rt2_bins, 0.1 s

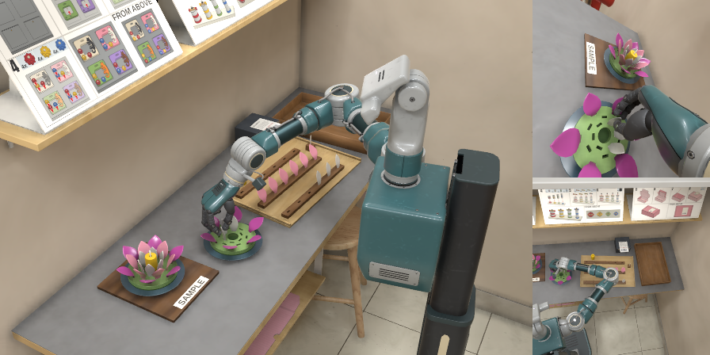R 510 -120 66, -5 -5 -100, 72 69 -7, 7, tips 14 36 124, 24 58 125, 6 58 125, -10 41 60, -21 40 54. Base. Camera -10 1113 1125, 25 -79 -56, -95 -30 0

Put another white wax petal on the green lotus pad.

0 128 127 139 128 128 126 234 128 128 128 128 128 128 128 128 128 128 128 128 128 127 130 128 128 128
